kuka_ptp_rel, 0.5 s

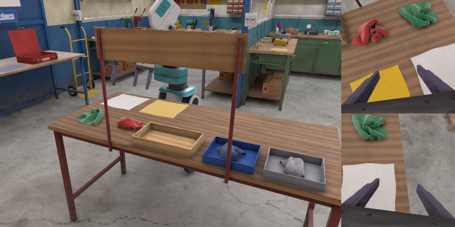R joints 95 49 -81 106 80 -90 55, 529 -228 979, 34 0 -94, 0 -100 0, 109. L joints 100 35 -88 103 81 -88 68, 527 132 978, 34 0 -94, 0 -100 0, 109. Torso joints 313. Base. Camera 1771 1416 1523, -71 -58 -39, -63 77 0

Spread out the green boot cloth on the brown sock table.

R: PTP_REL {A1 -0.06, A2 0.22, A3 0.03, A4 0.14, A5 0.02, A6 0.04, A7 -0.07}
L: PTP_REL {A1 -0.03, A2 -0.28, A3 -0.02, A4 -0.29, A5 -0.03, A6 0.00, A7 -0.01}
SET_base({forward 26.2, left 2.6, turn_left 9.38})
